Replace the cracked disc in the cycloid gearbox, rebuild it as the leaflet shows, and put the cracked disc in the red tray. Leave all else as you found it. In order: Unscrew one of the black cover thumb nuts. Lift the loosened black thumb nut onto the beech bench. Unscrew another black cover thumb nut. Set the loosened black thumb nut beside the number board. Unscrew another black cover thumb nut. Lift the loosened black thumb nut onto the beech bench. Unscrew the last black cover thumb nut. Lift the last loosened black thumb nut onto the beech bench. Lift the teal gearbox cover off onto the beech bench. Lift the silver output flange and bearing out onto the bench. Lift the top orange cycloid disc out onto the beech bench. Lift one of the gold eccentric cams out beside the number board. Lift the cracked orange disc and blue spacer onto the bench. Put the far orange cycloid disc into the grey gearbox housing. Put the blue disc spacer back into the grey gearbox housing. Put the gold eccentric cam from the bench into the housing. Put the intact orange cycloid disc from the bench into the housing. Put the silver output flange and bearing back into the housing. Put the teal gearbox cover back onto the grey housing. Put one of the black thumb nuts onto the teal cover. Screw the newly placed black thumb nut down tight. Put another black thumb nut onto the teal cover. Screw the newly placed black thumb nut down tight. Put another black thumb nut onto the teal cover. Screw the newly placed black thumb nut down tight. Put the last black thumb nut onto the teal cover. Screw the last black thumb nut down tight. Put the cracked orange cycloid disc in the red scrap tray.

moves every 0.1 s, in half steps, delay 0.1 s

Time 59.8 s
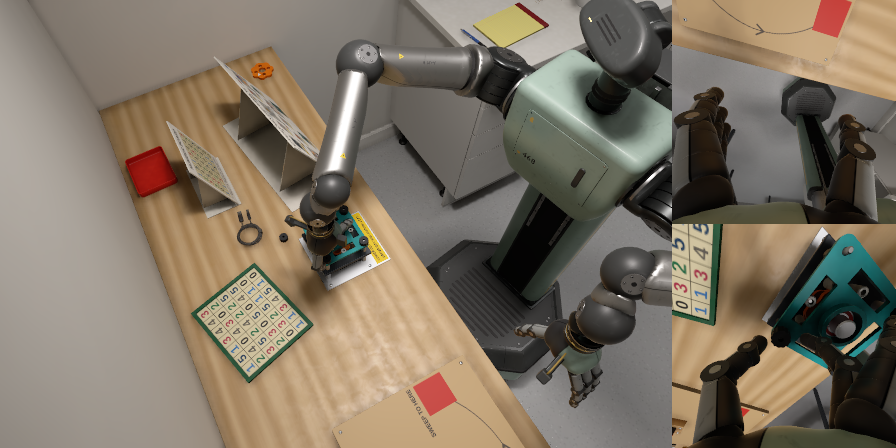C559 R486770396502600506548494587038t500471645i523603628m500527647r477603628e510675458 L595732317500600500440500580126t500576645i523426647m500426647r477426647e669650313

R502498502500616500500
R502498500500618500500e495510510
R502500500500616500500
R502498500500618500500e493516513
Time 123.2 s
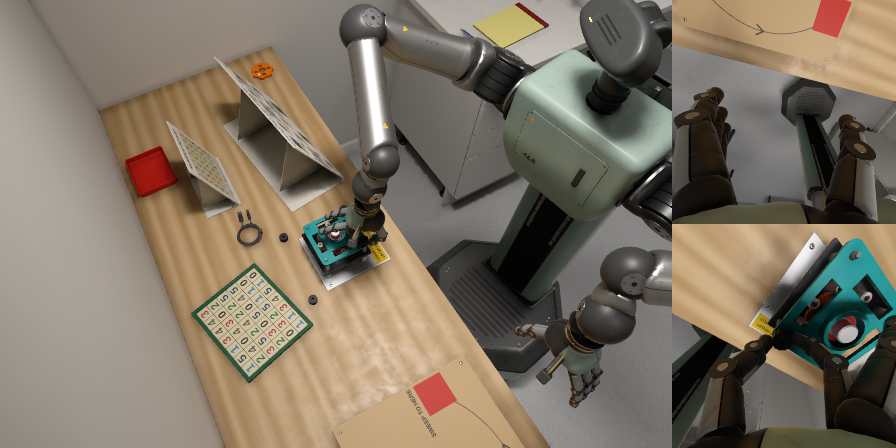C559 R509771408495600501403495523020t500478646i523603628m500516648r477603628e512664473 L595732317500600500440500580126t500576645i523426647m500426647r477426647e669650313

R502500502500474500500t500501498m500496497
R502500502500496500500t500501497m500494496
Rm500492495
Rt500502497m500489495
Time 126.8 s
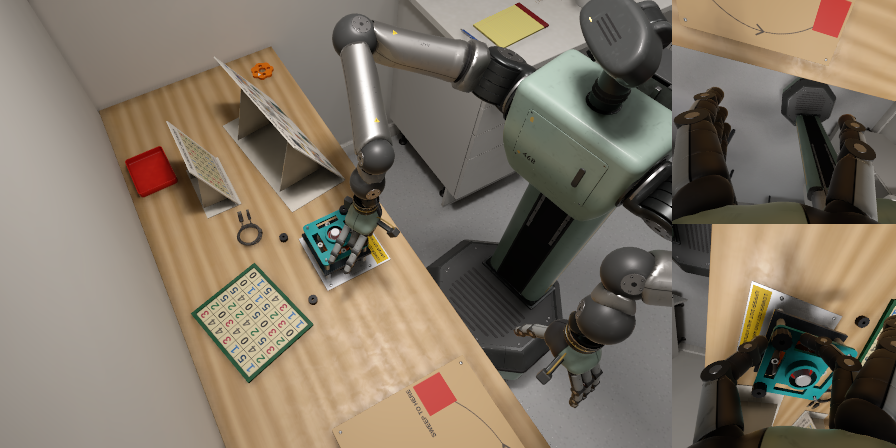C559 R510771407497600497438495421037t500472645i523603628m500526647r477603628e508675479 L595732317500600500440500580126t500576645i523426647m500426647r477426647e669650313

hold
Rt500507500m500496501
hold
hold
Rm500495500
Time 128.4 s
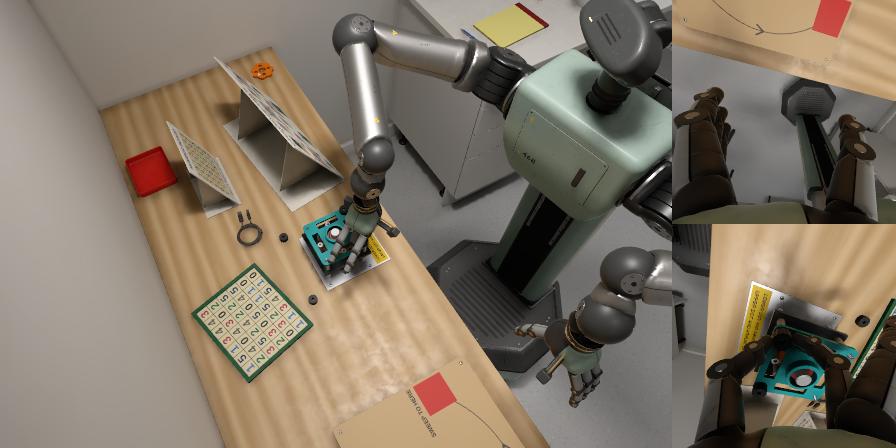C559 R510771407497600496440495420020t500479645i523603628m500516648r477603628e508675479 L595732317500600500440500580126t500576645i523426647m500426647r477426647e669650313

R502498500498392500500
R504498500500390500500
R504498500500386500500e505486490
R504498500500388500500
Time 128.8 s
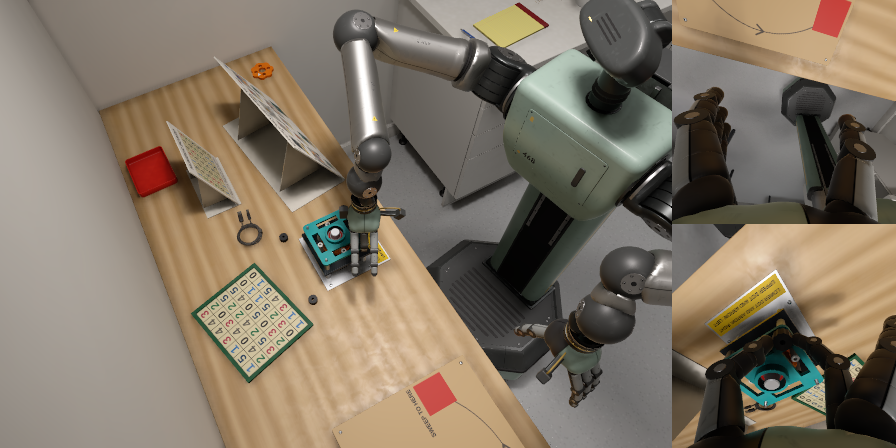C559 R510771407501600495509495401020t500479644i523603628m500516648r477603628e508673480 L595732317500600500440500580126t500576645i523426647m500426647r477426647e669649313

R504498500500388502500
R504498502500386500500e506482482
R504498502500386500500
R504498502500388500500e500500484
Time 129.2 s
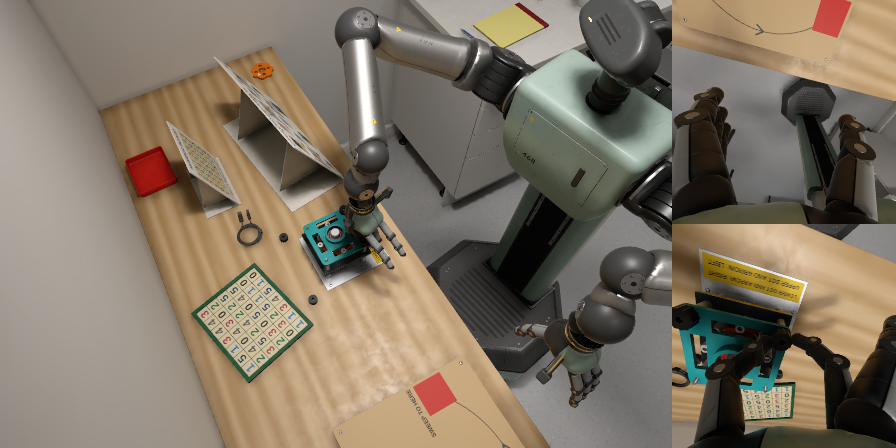C559 R510771407504600497580495440020t500478644i523603628m500516648r477603628e510670478 L595732317500600500440500580126t500576645i523426647m500426647r477426647e669649313

R504498502498390500500
R504498504498390500500
R502498504500388502500
R502498504500388502500e502496480
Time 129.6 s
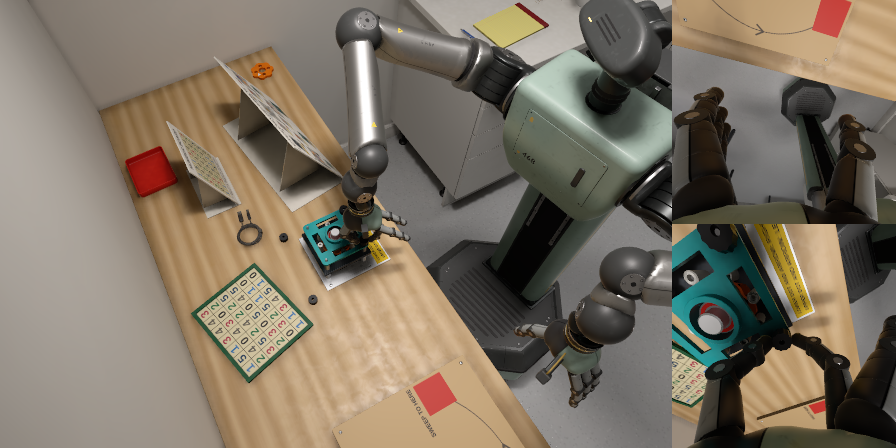C559 R510771408506600501598494520020t500478644i523603628m500516648r477603628e510668475 L595732317500600500440500580126t500576645i523426647m500426647r477426647e669650313

R502498504500388502500
R502498504500390500500
R500498502500388500500e503496486
R500500502498390500500
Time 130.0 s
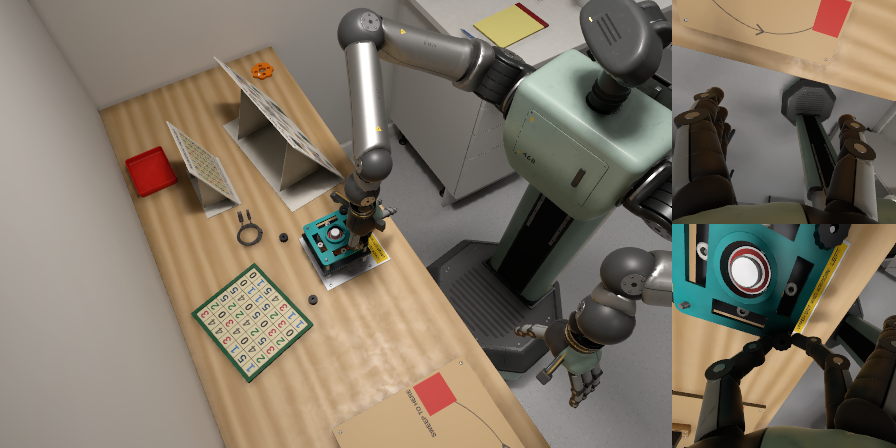C559 R510771408503600505550494586020t500478644i523603628m500516648r477603628e511666472 L595732317500600500440500580126t500576645i523426647m500426647r477426647e669649313

R500500502498386500500
R500498502500386502500e498502498
R500498502500388502500
R500500502500390500500
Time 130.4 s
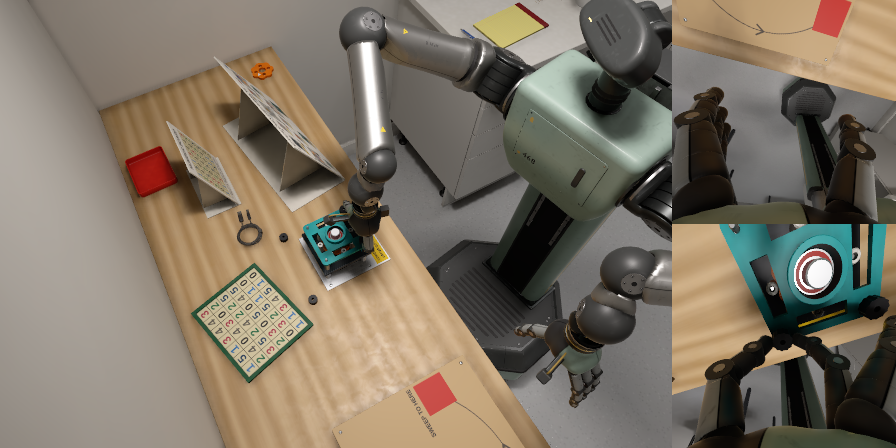C559 R510770408498600505469494595020t500479644i523603628m500516648r477603628e512666471 L595732317500600500440500580126t500576645i523426647m500426647r477426647e669650313

R500498500498388500500e497504506
R500498500498388500500
R500500500500390500500
R500498500500398502500
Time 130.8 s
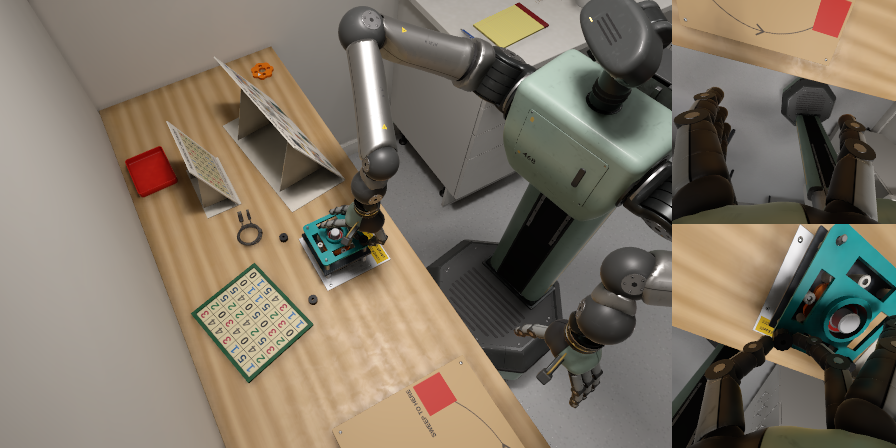C559 R509771408495600502409495540020t500479644i523603628m500517648r477603628e511666473 L595732317500600500440500580126t500576645i523426647m500426647r477426647e669649313

R502498500498436500500
R502498502498476500500
R500498502500496500500
hold
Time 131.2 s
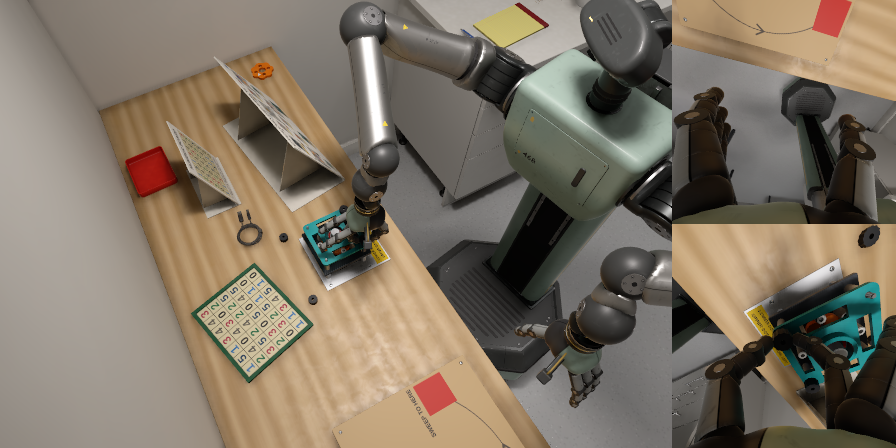C559 R509770408495600500400495492020t500479644i523603628m500517648r477603628e512664474 L595732317500600500440500580126t500576645i523426647m500426647r477426647e669649313

hold
R502496500
R502494500
R502494502
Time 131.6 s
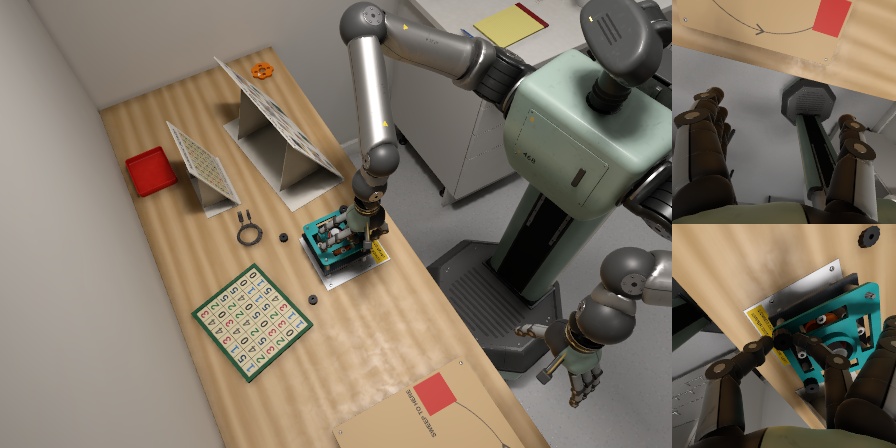C559 R509770408495600500400495492020t500479644i523603628m500517648r477603628e512664474 L595732317500600500440500580126t500576645i523426647m500426647r477426647e669649313

R502496502
hold
hold
R500488502
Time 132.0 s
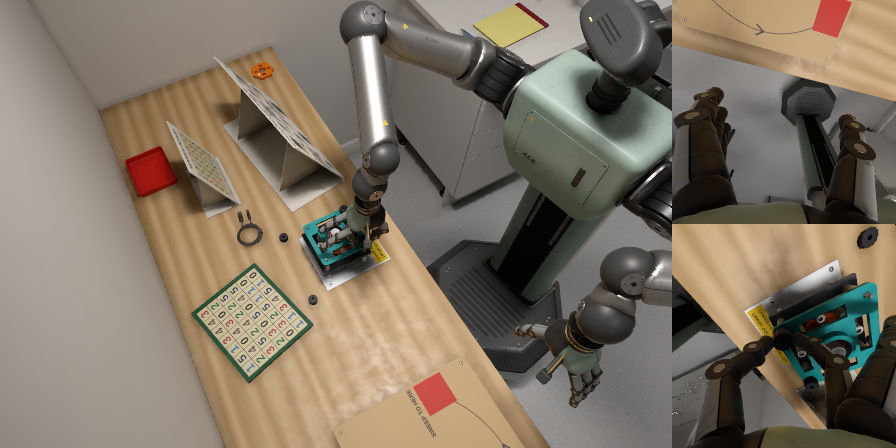C559 R509770407495600500400495492020t500479644i523603628m500517648r477603628e512664474 L595732317500600500440500580126t500576645i523426647m500426647r477426647e669649313

R502476502500504500500
R506466501498524500500
R512464497498548498500
R527476492498568498500
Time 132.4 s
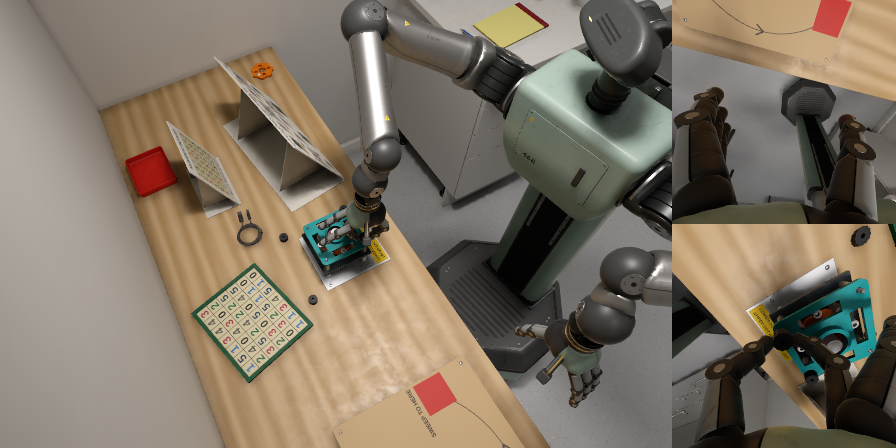C559 R510765407495600500400495499020t500479644i523603628m500517648r477603628e513662475 L595732317500600500440500580126t500576645i523426647m500426647r477426647e669649313

R539490488498580496500
R546508484498584496500
R548520482498590496500e495516467
R545528486500590496500
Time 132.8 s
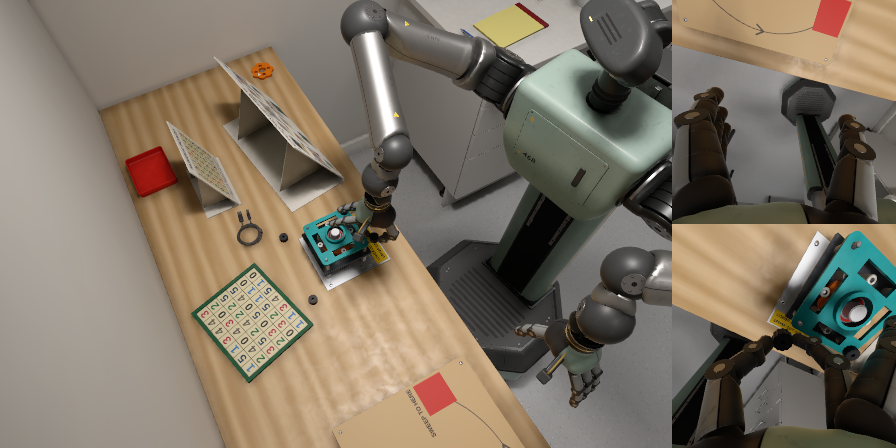C559 R517763405497600500415497553020t500479644i523603628m500517648r477603628e512664473 L595732317500600500440500580126t500576645i523426647m500426647r477426647e669649313

R541532488500592498500
R539536488500592498500
R539538488500592496500
R537542487500592498500e491534469
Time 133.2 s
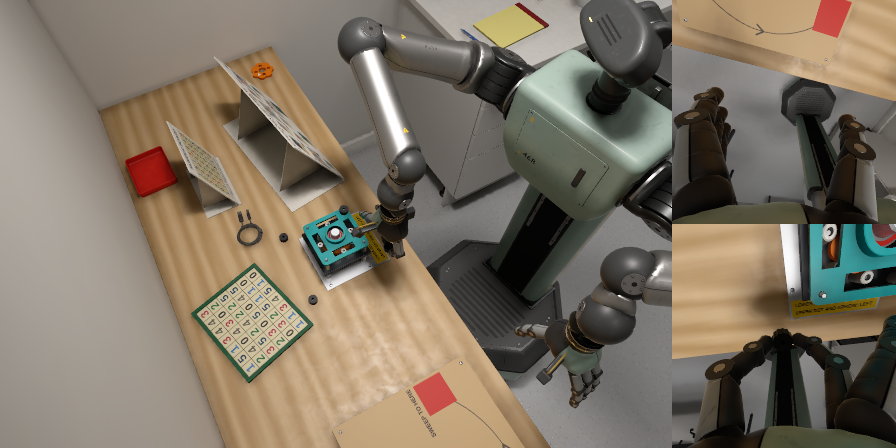C559 R526770401499600502467498594020t500479644i523603628m500517648r477603628e510669466 L595732317500600500440500580126t500576645i523426647m500426647r477426647e669650313

R533542489502592498500e493534467
R529544491502594498500e493540469
R525548492502592498500e490544477
R520552496502592498500e492548479
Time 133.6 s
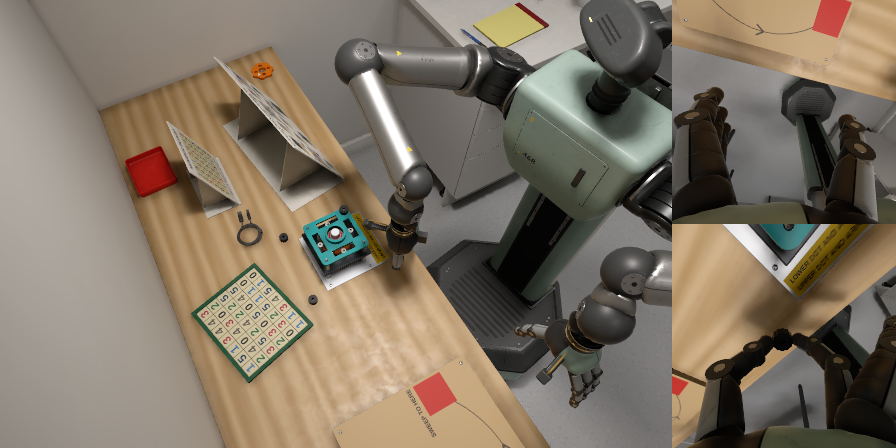C559 R533780398502600502535497594020t500479644i523603628m500517648r477603628e509677460 L595732317500600500440500580126t500576645i523426647m500426647r477426647e669650313

R516550496504590498500
R510544497504572498500
R504536500502546498500
R502532502500524500500
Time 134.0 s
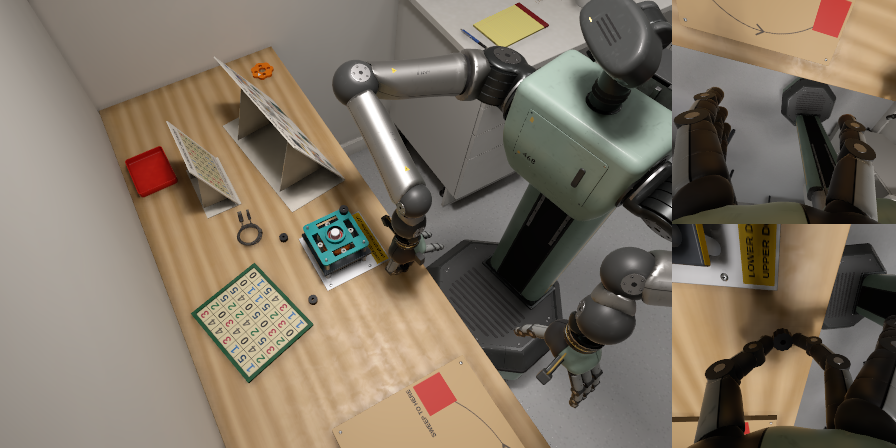C559 R537791397504600503583495555020t500479644i523603628m500517648r477603628e507687456 L595732317500600500440500580126t500576645i523426647m500426647r477426647e669650313

R502526502
R502516502
hold
hold
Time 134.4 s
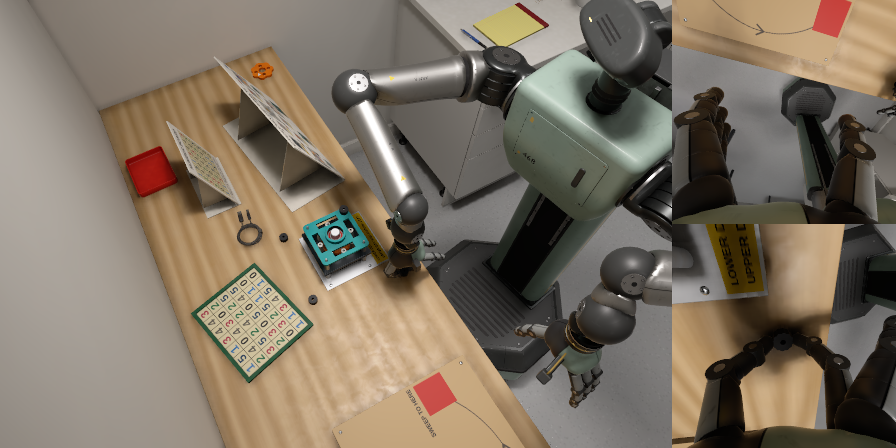C559 R537796397505600503589494546020t500479644i523603628m500517648r477603628e507691455 L595732317500600500440500580126t500576645i523426647m500426647r477426647e669650313

R500498502500502500500t500500501m500497499
Rm500499499
Rt500500499m500501500
Rt500500499
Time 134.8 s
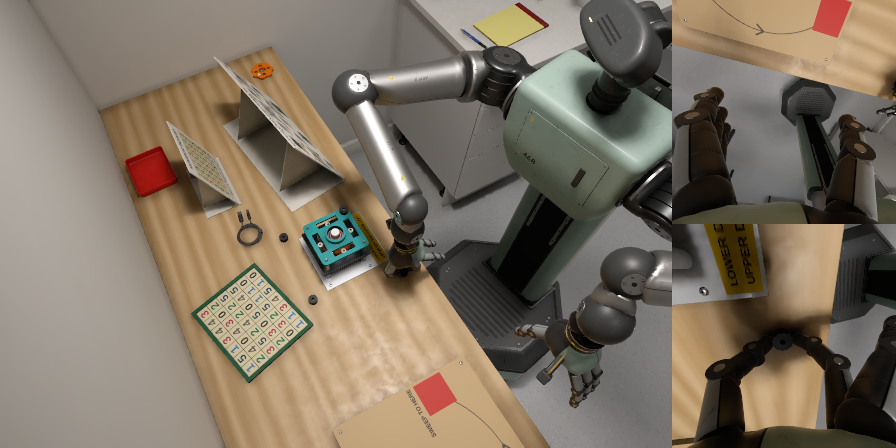C559 R537796397505600503589494545021t500478645i523603628m500517648r477603628e507691455 L595732317500600500440500580126t500576645i523426647m500426647r477426647e669650313

Rt500499499
R502496502m500501500
R502476502500504500500t500496500m500503500
R500454502500514502500t500493501m500507499
